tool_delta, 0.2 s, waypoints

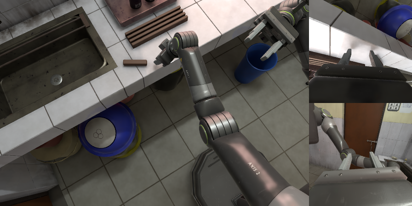R 278 500 304, -69 -13 -71, -68 -22 70, 55. L 27 771 426, -33 91 26, -62 0 -78, 56. Camera 1623, 0 96 28, 100 0 0

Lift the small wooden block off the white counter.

R500500500 L490503483499500497505
